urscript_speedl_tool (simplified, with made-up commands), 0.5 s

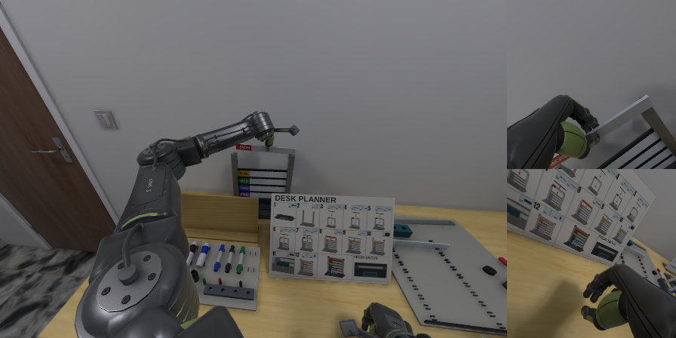R 291 593 168, 0 100 1, 46 -1 89, 11, tips 15 34 125, 24 60 125, 6 60 125, -10 40 66, -21 39 60. L 62 326 698, 4 94 34, -15 34 -93, 0, tips 15 -40 123, 24 -53 125, 6 -53 125, -10 -43 56, -22 -41 51. Base. Head 52 32. Camera 676, 0 53 85, 100 0 0

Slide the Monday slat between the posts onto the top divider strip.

right: speedl(in_tool([0.000, 0.000, 0.000, 0.00, 0.00, 0.00]), a=5)
right: rq_move(225)
right: set_thumb([0.000, 0.000, 0.000])
right: set_index([0.000, 0.000, 0.000])
right: set_middle([0.000, 0.000, 0.000])
right: set_ring([0.000, 0.000, 0.000])
right: set_little([0.000, 0.000, 0.000])
left: speedl(in_tool([-0.017, -0.037, 0.017, 0.04, -0.05, -0.15]), a=5)
left: rq_move(255)
left: set_thumb([0.000, 0.000, 0.000])
left: set_index([0.000, 0.000, 0.000])
left: set_middle([0.000, 0.000, 0.000])
left: set_ring([0.000, 0.000, 0.000])
left: set_little([0.000, 0.000, 0.000])
set_base([0.000, 0.000, 0.000])
set_head([0.00, 0.00])
